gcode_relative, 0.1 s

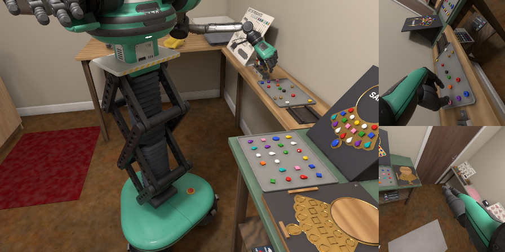R 342 -377 1263, 0 0 -100, 100 0 0, 30, tips 55 104 74, 27 143 97, 5 153 102, -18 145 97, -40 123 85. L 220 570 884, 15 40 -91, -93 38 1, 11, tips 15 -28 125, 15 -65 125, 7 -43 74, -10 -41 66, -21 -39 60. Base. Camera 799 -507 1334, -62 57 -55, 70 72 -4

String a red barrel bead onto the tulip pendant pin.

T1 G91 G1 X0.0 Y0.0 Z0.0 A0.0 B0.0 C0.0 S29.4
T2 G91 G1 X8.3 Y-9.1 Z-11.7 A0.0 B0.0 C0.0 S11.8
